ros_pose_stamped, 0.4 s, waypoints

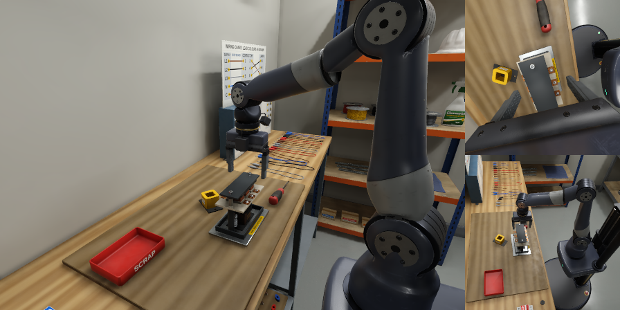R 434 -140 185, 0 -1 -100, -100 4 0, 96. Base. Camera 194 477 489, 39 -85 -36, -91 -42 -1
pose: {position: {x: 0.4344, y: -0.1404, z: 0.1852}, orientation: {x: 0.693, y: -0.721, z: 0.003, w: 0.004}}
gripper: {position: 0.0962}
base: {forward: 0.0000, left: 0.0000, turn_left: 0.000}

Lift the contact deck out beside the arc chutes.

pose: {position: {x: 0.4432, y: -0.1165, z: 0.1852}, orientation: {x: 0.695, y: -0.719, z: 0.000, w: -0.001}}
gripper: {position: 0.1100}
base: {forward: -0.0003, left: 0.0000, turn_left: 0.000}
